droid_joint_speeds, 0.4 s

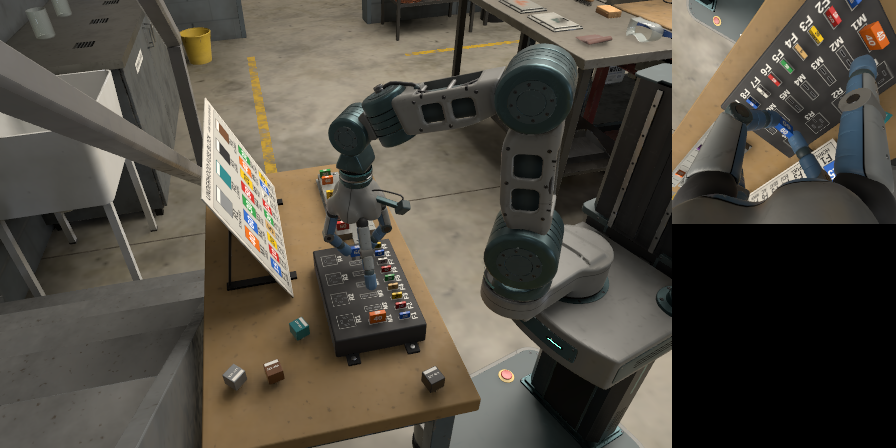R joints -6 59 -1 120 0 61 -37, 408 -221 98, 0 -1 -100, 96 -28 0, 23, tips 0 -20 156, 109 0 150, 0 21 156, -108 0 151. Torso joints 552. Base. Camera 760 437 745, -33 -71 -62, -89 46 -5

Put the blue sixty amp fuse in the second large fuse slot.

[-0.42, -0.10, -0.17, 0.20, 0.00, -0.03, 0.52, 0.95, 0.000, 0.000, 0.000, 0.000, 0.000, 0.000, 0.000, 0.000, 0.000, 0.000, 0.000, 0.000, 0.000, 0.000, 0.000, 0.000]
